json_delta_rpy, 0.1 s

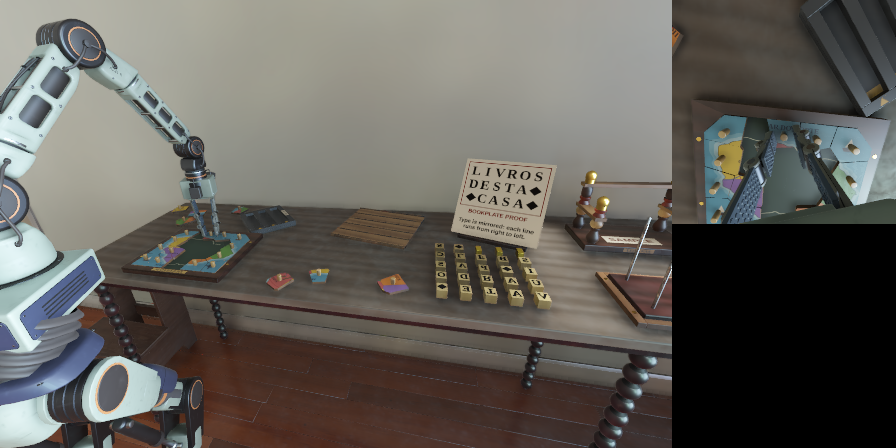R 468 -224 44, 0 0 -100, 3 -100 0, 30. Base. Camera -556 -602 488, 91 -5 -42, -9 -99 -7

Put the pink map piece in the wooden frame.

{"arm": {"position": {"x": -0.1, "y": 0.0, "z": 8.9}}}
